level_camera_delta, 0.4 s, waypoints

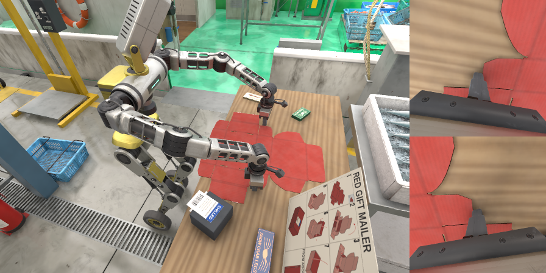R 158 798 503, 3 100 -2, -15 -2 -99, 0. L 278 798 905, 4 100 0, -41 1 -91, 0. Base. Camera 811, -4 70 72, 100 6 0

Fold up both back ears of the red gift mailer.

R497486509499506460500 L493485493479494465500 B500500500
